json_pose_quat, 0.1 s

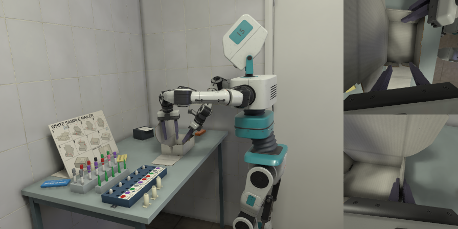R 498 45 35, 60 8 -80, 12 -99 0, 10. L 478 245 115, -1 -9 -100, -94 -35 4, 62. Base. Camera -352 1555 559, 52 -83 -19, -85 -52 -6
{"right": {"position": [0.498, 0.045, 0.035], "rotation": [0.020, -0.946, -0.059, -0.318], "gripper": 0.010}, "left": {"position": [0.478, 0.245, 0.115], "rotation": [0.040, 0.820, -0.570, 0.023], "gripper": 0.062}, "base": [0.000, 0.000, 0.000]}

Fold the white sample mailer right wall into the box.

{"right": {"position": [0.499, 0.045, 0.034], "gripper": 0.005}, "left": {"position": [0.478, 0.234, 0.117], "rotation": [0.056, 0.887, -0.457, 0.024]}}
